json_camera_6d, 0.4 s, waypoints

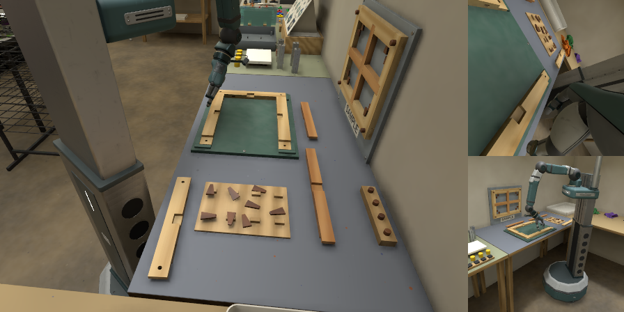R -86 -213 1064, -33 71 62, -17 61 -78, 35, tips 15 12 124, 15 81 125, 6 43 74. Base. Camera 1366, 1 -79 -62
{"arm": {"position": [-0.086, -0.213, 1.064], "rotation": [0.927, 0.365, 0.084, -0.168, 0.606, -0.777], "gripper": 0.035, "thumb": [0.015, 0.012, 0.124], "index": [0.015, 0.081, 0.125], "middle": [0.006, 0.043, 0.074]}, "base": [0.000, 0.000, 0.000]}

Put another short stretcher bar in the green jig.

{"arm": {"position": [-0.086, -0.213, 1.064], "rotation": [0.927, 0.366, 0.084, -0.169, 0.607, -0.776], "gripper": 0.035, "thumb": [0.015, 0.012, 0.124], "index": [0.015, 0.081, 0.125], "middle": [0.006, 0.044, 0.074]}, "base": [-0.010, 0.000, -0.073]}
